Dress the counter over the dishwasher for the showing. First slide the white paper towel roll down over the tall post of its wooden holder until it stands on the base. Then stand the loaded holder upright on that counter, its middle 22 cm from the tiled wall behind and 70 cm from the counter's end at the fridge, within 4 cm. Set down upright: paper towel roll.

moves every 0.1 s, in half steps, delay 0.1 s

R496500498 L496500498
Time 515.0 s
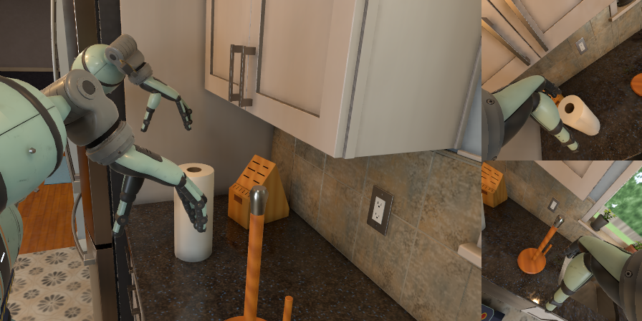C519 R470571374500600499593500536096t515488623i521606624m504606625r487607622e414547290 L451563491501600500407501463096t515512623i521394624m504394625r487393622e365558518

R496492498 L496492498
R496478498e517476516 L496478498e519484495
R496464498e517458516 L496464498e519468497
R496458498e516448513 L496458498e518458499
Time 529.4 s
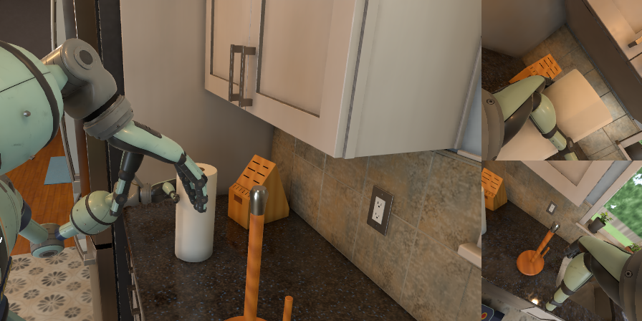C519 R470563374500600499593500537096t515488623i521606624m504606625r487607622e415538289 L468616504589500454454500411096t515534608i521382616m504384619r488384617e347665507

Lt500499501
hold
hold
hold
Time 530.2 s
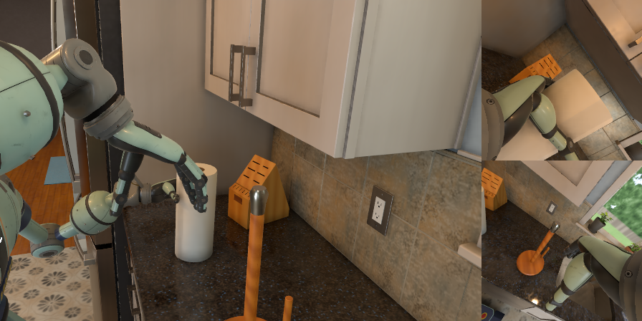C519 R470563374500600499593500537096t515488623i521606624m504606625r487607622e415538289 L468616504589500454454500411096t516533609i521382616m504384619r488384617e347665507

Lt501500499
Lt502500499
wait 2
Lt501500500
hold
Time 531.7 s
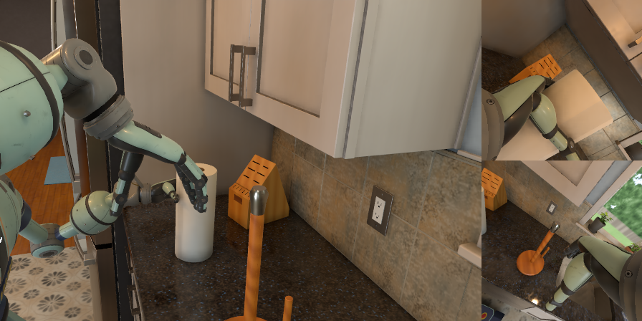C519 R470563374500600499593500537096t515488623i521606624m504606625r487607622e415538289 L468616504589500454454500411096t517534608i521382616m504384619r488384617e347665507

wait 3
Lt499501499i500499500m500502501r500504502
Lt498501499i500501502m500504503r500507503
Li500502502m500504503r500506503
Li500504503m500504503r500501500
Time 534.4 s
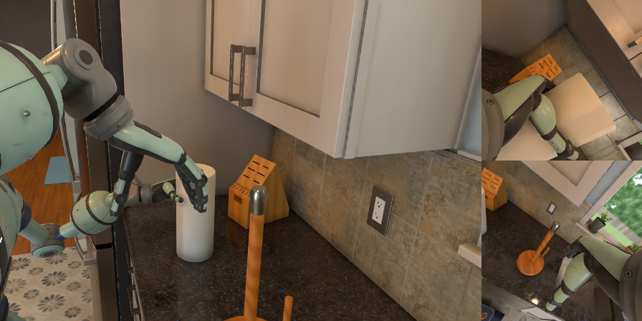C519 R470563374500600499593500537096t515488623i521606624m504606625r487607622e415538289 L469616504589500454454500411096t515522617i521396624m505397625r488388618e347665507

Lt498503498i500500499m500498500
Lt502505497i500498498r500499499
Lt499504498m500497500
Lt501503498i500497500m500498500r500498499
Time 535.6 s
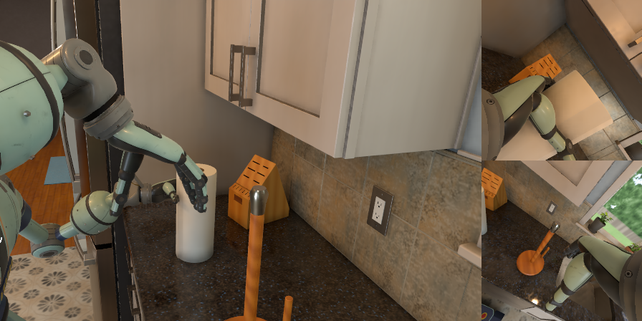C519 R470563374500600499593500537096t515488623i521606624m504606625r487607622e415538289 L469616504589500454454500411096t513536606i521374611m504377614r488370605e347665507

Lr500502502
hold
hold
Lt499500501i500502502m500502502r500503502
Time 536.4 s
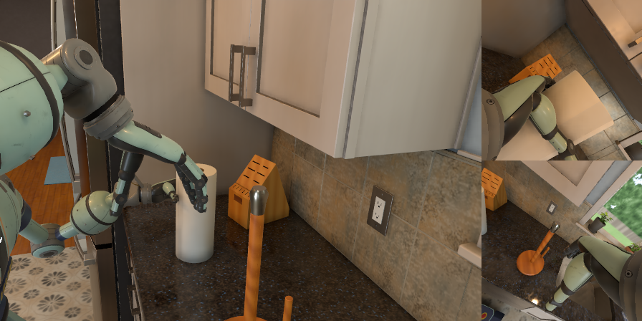C519 R470563374500600499593500537096t515488623i521606624m504606625r487607622e415538289 L469616504589500454454500411096t515537606i521377613m504378615r488376610e347665507

Li500505504m500505504r500504504
Li500505504m500505504r500505503
Li500506504m499506504r500505504
Li500506504m499506504r500506504
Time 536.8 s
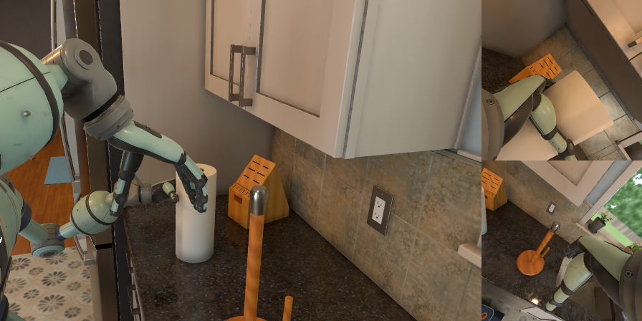C519 R470563374500600499593500537096t515488623i521606624m504606625r487607622e415538289 L469616504589500454454500411096t515537606i521383618m504383620r488382615e347665507

Lm500506503r500505503
Li500501500m500506503r500506503
Lm500506503r500506503
Lt500499501i500502501m500501500r500505503
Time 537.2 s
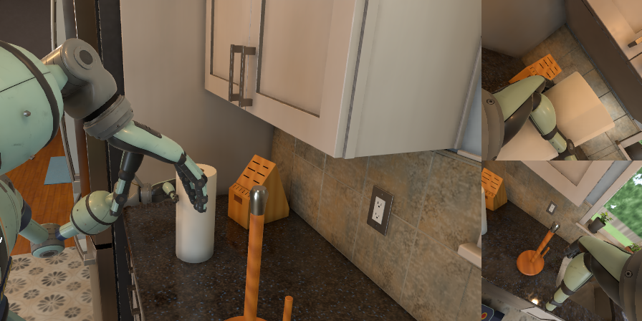C519 R470563374500600499593500537096t515488623i521606624m504606625r487607622e415538289 L469616504589500454454500411096t515537606i521387620m504390624r488389619e347665507

Lt500494504i499507503m500502499r500502501
Lt500493505i499508503
Lt500493505m500503500r500502501
Li500505502m500503501
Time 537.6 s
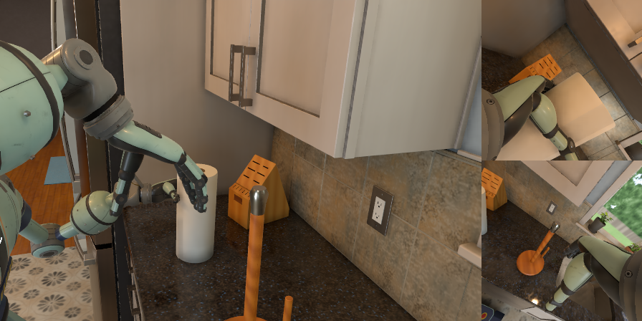C519 R470563374500600499593500537096t515488623i521606624m504606625r487607622e415538289 L469616504589500454454500411096t515534608i521390622m504391623r488391621e347665507

Li500505502m500504501r500503501
Lt500495503i500506502r499504501
Lt500495503i500507502m500504501
Lt500494504
Li500506502m500504501
Lt500493504i500506502r500502501
Li499507502m500504501r500503501
Lt499493504i499508502
Lt499492505i499509503m500506501
Lt499491506i500509503
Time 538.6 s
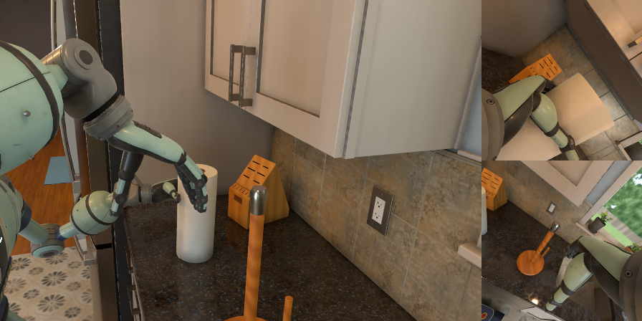C519 R470563374500600499593500537096t515488623i521606624m504606625r487607622e415538289 L469616504589500454454500411096t515531610i521394623m504394625r487394622e347665507

Lt500490505i500511504m500508502r501503501
Lt500484506i500515503m500513500r500502500
Lt500484506i499516502m500512500
Lt500485506i499517503m500512500r500501500
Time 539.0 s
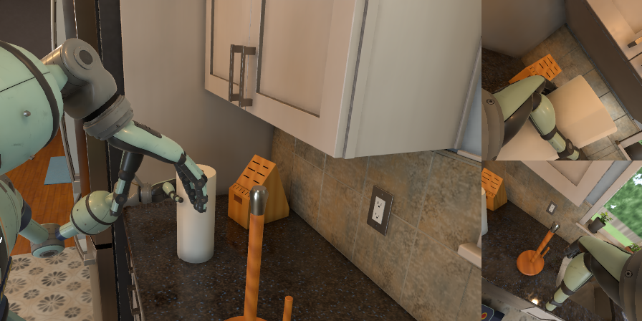C519 R470563374500600499593500537096t515488623i521606624m504606625r487607622e415538289 L469616504589500454454500411096t516522617i522399626m504400626r488397623e347665507

Lt499486505i499517502m500513500r500502500
Li499517502
hold
Lt498490503i499514502m500508501r500501500
Lt498494501i499511502m500506501
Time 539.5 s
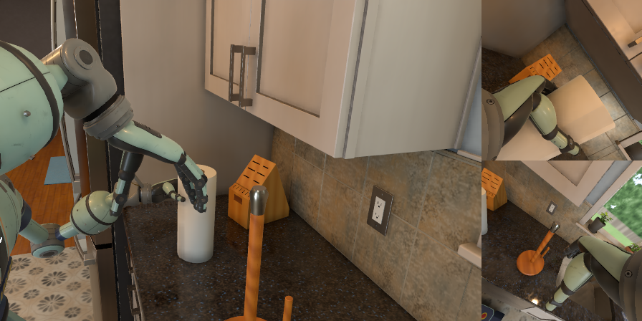C519 R470563374500600499593500537096t515488623i521606624m504606625r487607622e415538289 L469616504589500454454500411096t517516620i521403626m504402626r488400623e347665507

Lt498497500i500508502
Lt498499499i500507501
Lt498500500i500506501m500505500r500499499
Lt498500500i499505501m500504500
Lt499500500i499503501
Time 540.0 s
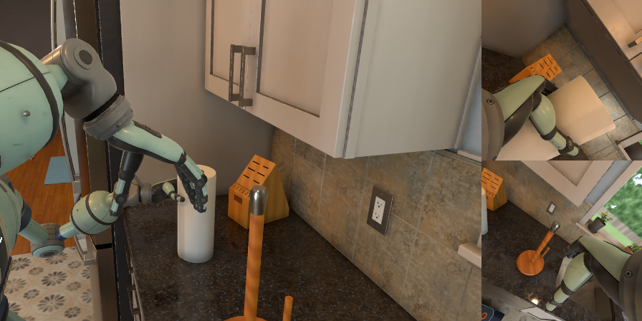C519 R470563374500600499593500537096t515488623i521606624m504606625r487607622e415538289 L469616504589500454454500411096t516519618i522403626m504403626r488400622e347665507

L496498498t499499500m500503500r500501500
L496486498m500503500
L496472498t499499501
L498452495t500499501r500501500
L500436489i500502500m500502500
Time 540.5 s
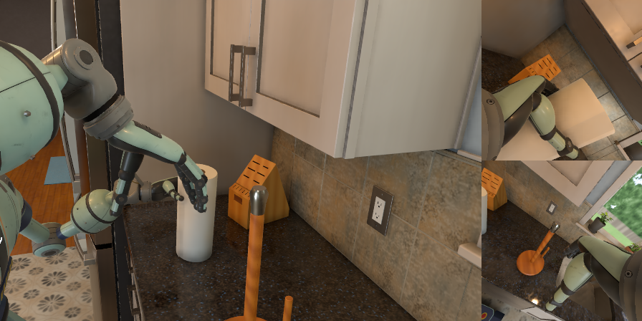C519 R470563374500600499593500537096t515488623i521606624m504606625r487607622e415538289 L469613504589500454454500411096t514521617i521403627m504403626r488400622e348665508

R496498498 L506424474500504500500
L512420462500506500500t501496501m500499499r500501500
L517418444500506500500t501497501
L522422431500508500500e601460501
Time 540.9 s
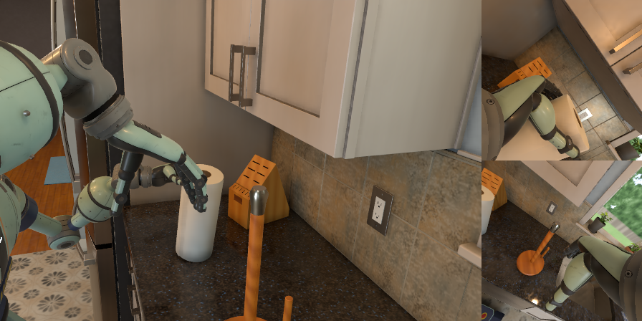C519 R470563374500600499593500537096t515488623i521606624m504606625r487607622e415538289 L470599499588499453453500412096t515520618i521406627m504404626r488401622e360659512

L525420426501508498500t500499500r500501500
L524420428501508498500
L519430439500508500500t500509496i500497499m500502500r500501500
L510462467t500506498i500500499m500505500r499500500
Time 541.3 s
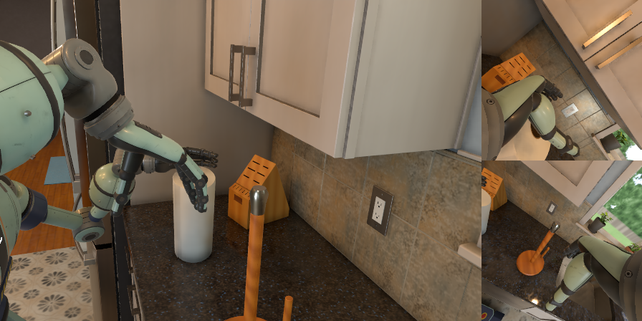C519 R470563374500600499593500537096t515488623i521606624m504606625r487607622e415538289 L476582485585499448448500415096t515517619i521405627m504403625r488402622e381650511

Lt500502500m500505500r500499500
Lt500499500i500502499m500505500
R496500500 L496498500i500503500m500505500
Lt500501499i500504500m500505500
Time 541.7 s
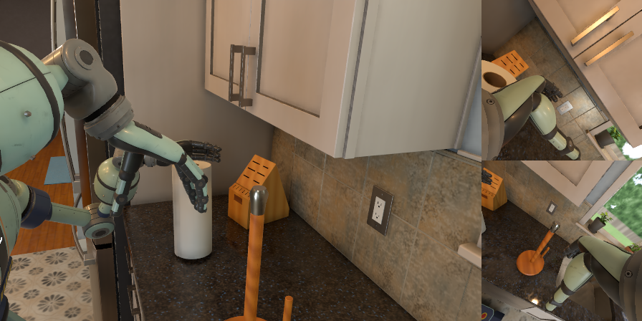C519 R470563374500600499593500537096t515488623i521606624m504606625r487607622e415538289 L478578481584499446446500416096t515522617i521406626m504409625r488402622e387647510

Li500505500m500505500
Lt500503499i500504500m500505500
Lt500506497i500504500m500505500
Lt500505497i500505500m500505500
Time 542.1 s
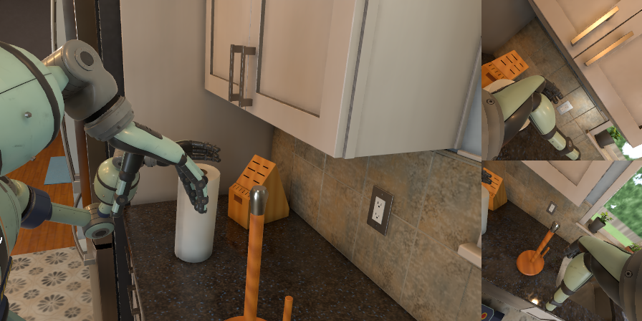C519 R470563373500600499593500537096t515488623i521606624m504606625r487607622e415538289 L478578480584499446446500416096t515524616i521411625m504415625r488402622e387647510

Lm500505500
Li500505500m500505500
Li500505500m500505500
Li500505500m500505500
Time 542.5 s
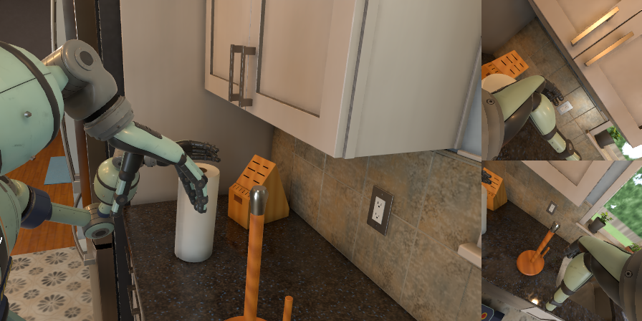C519 R470563374500600499593500537096t515488623i521606624m504606625r487607622e415538289 L478578480584499446446500416095t515528613i521416625m504421625r488401622e387647510

Li500505500m500505500
Li500505500m500505500
L496498498i500505500m500505500
Li500505500m500505500
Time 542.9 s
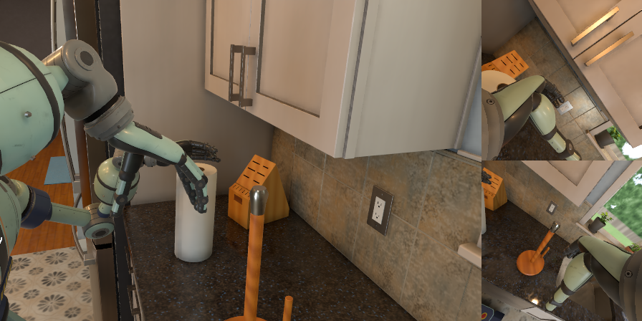C519 R470563374500600499593500537096t515488623i521606624m504606625r487607622e415538289 L478578481584499446446500416088t515528613i521423625m504428625r488401622e387647510

Li500505500m500505500
Li500505500m500505500
Li500505500m500505500
Li500505500m500505500
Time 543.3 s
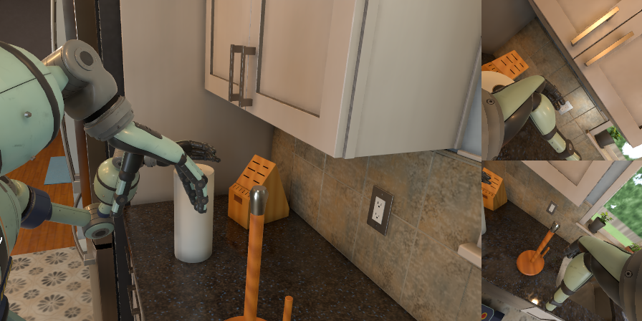C519 R470563374500600499593500537096t515488623i521606624m504606625r487607622e415538289 L478578480584499446446500416082t515528613i521429625m504434625r488401622e387647510

Lt500482510i500474501m500468501r500499500
Lt495481510i500466500m500466501r500496500
Lt499486507i500468497m500463498r500494500
Lt502499500i500483495m500484498r500491498
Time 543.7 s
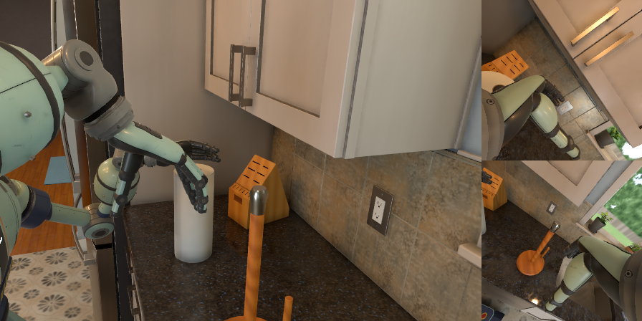C519 R470563374500600499593500537096t515488623i521606624m504606625r487607622e415538289 L478578480584499446446500416090t514516621i521409627m504412628r488400622e387647510

Lt503507497i500488495m500485496r500489496
Lt501510495i500489494m500488494r500491496
Lt500510494i500489493m500486492r500492496
Lt499511493m500487492r500489493
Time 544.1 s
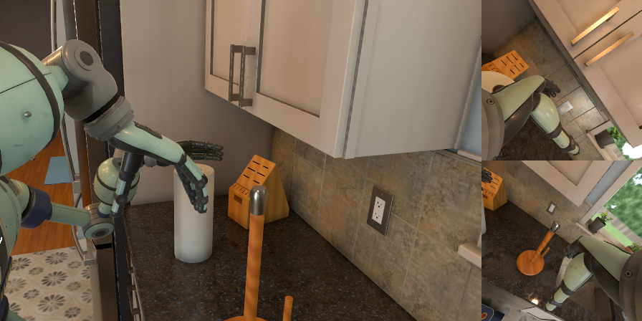C519 R470563374500600499593500537096t515488623i521606624m504606625r487607622e415538289 L478578480584499446446500416096t515518620i521389621m504389623r488388618e387647510

Lt498512492i500489492m500488491r500488491
Lt500511491i500488491m500489491r500487490
hold
Li500494495r500495495
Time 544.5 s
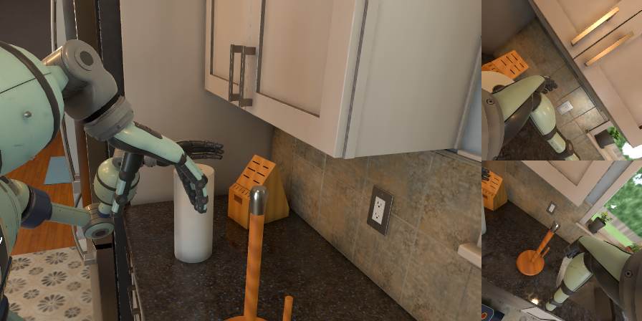C519 R470563374500600499593500537096t515488623i521606624m504606625r487607622e415538289 L478578480584499446446500416096t514532611i521376612m504374612r487374609e387647510

L496498500t500502498r500498498
L484500513
L471500527500498500500t500501499
L458502543
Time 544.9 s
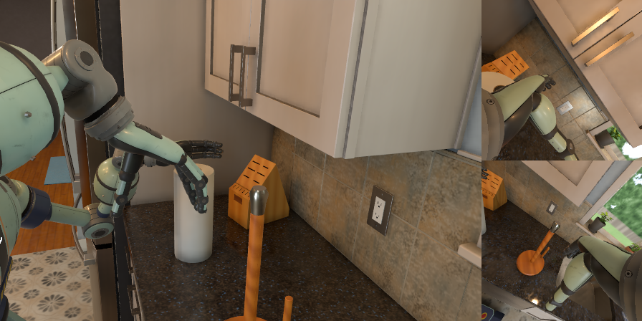C519 R470563374500600499593500537096t515488623i521606624m504606625r487607622e415538289 L477578482584499446446500416096t515536607i521370607m504370609r487369604e385647511

L448504556500498500500
L439510568500496500500
L432514573500496500500e410508529
R496498498 L431528575500496500500
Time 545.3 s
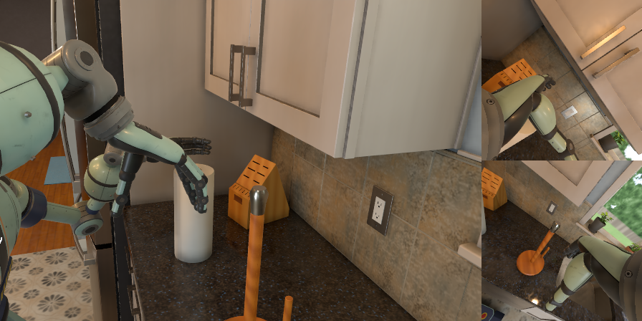C519 R470563374500600499593500537096t515488623i521606624m504606625r487607622e415538289 L467579493586499448448500414096t515536606i521370607m504370609r487369604e373649517

L435542572500496500500
L444562561500496500500
L456578549500496500500
L469590533500496500500
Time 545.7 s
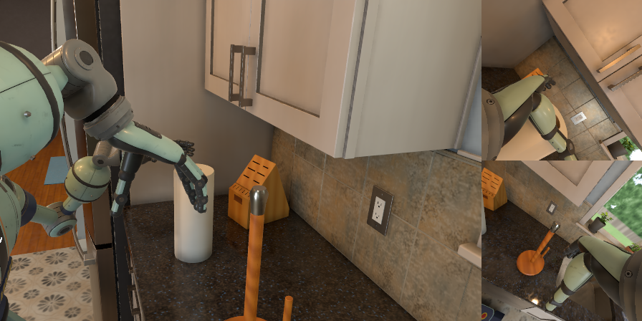C519 R470563374500600499593500537096t515488623i521606624m504606625r487607622e415538289 L454588508587500451451500413096t515536606i521370607m504370608r487369604e348654518

L481592520500496500500
L490584509500496500500
L495570502500496500500
L496552498e491520475
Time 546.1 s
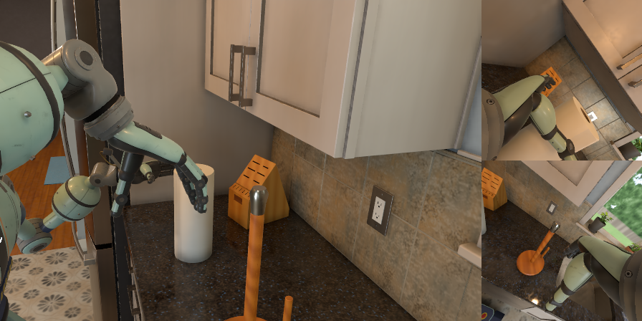C519 R470563374500600499593500537096t515488623i521606624m504606625r487607622e415538289 L450607513588500453453500412096t515536606i521370607m504370608r487369604e334664507

L496536498e497510486
L496520498e509504495
Le514502502
hold
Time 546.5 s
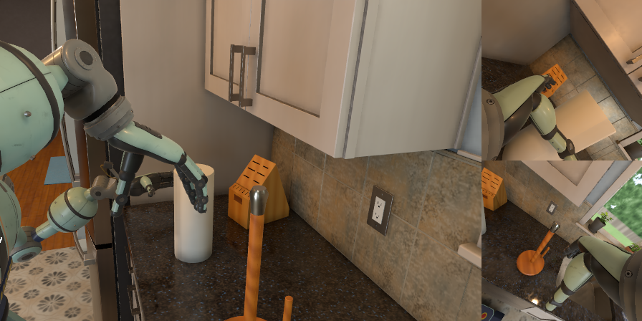C519 R470563374500600499593500537096t515488623i521606624m504606625r487607622e415538289 L450616513589500454454500411096t515536606i521370607m504370608r487369604e330667502

hold
hold
hold
L495496502
hold
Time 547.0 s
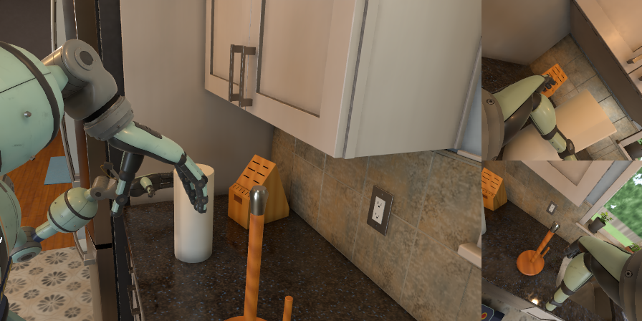C519 R470563374500600499593500537096t515488623i521606624m504606625r487607622e415538289 L450616513589500454454500411096t515536606i521370607m504370609r487369604e330667502

hold
hold
L514498488
L531498478
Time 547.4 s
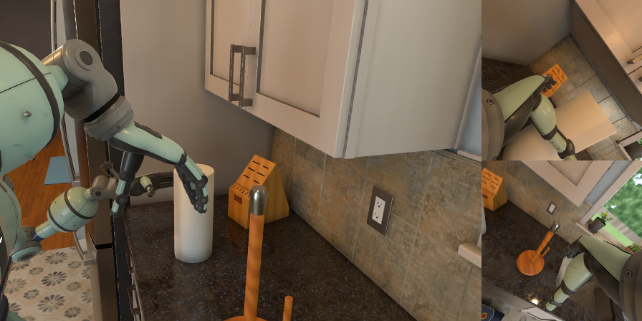C519 R470563374500600499593500537096t515488623i521606624m504606625r487607622e415538289 L450616513589501454454500411096t515536606i521370607m504370608r487369604e329667503

L547498470
L556498465
L558496466
L551496472
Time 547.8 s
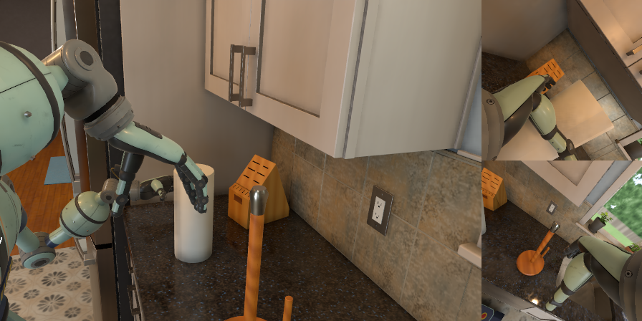C519 R470563374500600499593500537096t515488623i521606624m504606625r487607622e415538289 L461615507589500454454500411096t515536606i521370607m504370608r487369604e342670500

L537498479
L523498486
L509498493
L502498496
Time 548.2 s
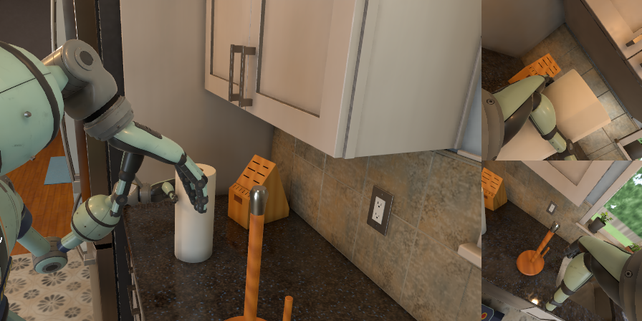C519 R470563374500600499593500537096t515488623i521606624m504606625r487607622e415538289 L469615503589500454454500411096t515536606i521370607m504370608r487369604e353672497

hold
hold
Li500502502m500502502r500502502
Li500505505m500505504r500505505
Lm500505504r500505504
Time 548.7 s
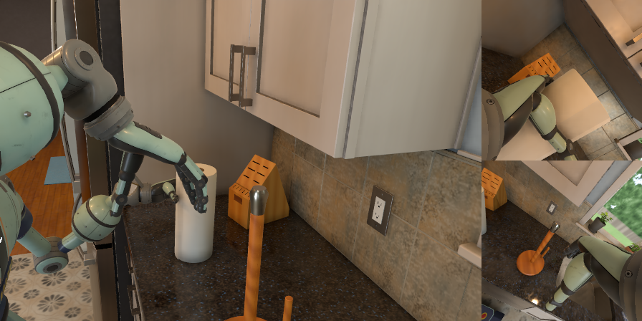C519 R470563374500600499593500537096t515488623i521606624m504606625r487607622e415538289 L469615503589500454454500411096t515536606i521371608m504371610r487370606e354672497

Li500506505m500505504r500506505
Li500507505m500505504r500506504
Li500507505m500504504r500505504
Li500506504m500505504r500505504
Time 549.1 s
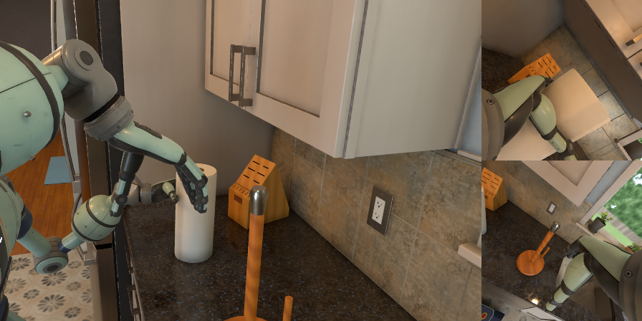C519 R470563374500600499593500537096t515488623i521606624m504606625r487607622e415538289 L469615503589500454454500411096t515536606i521379614m504378615r488378612e354672497

Li500505504m500505504r500505503
Li500499500m500506504r500505504
Lm500505504r500505503
Lm500506503r500505503
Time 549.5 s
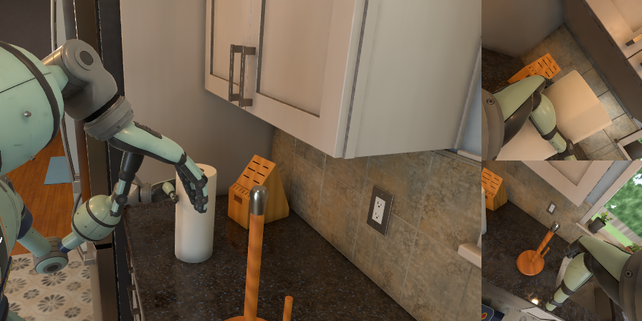C519 R470563374500600499593500537096t515488623i521606624m504606625r487607622e415538289 L469615503589500454454500411096t515536606i521382617m504384620r488384616e354672497

Li500500499m500506503r500506503
Lt500499501i500504502m500501500
Lt500492506i500509504m500503500r500501500
Lt501485510i500513505m500506500r500502501
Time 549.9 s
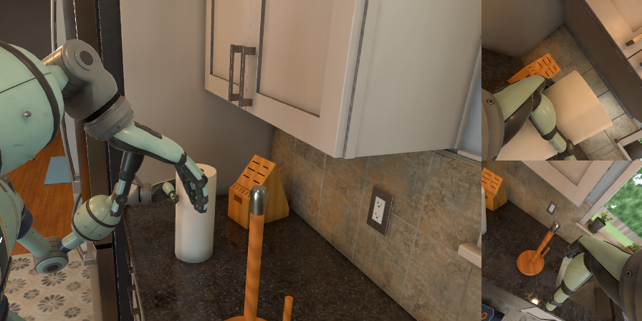C519 R470563374500600499593500537096t515488623i521606624m504606625r487607622e415538289 L469615503589500454454500411096t515536606i521383617m504387622r488388619e354672497

Lt501480511i500515505m500509501r500504501
Lt500485508m500509502r500505502
Lt499485507i499516506m500514504
Lt500487506i499516505m500514504
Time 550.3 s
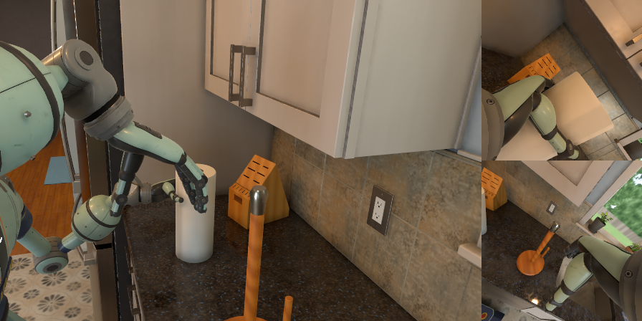C519 R470563374500600499593500537096t515488623i521606624m504606625r487607622e415538289 L469615503589500454454500411096t515521617i521393621m504393623r488391620e354672497

Lt500486505i499516505m500514503
Lt500483504i499518505m500515501r500508502
Lt499488503i499515505m500511501r500507502
Lt499495501i499512504m500509501
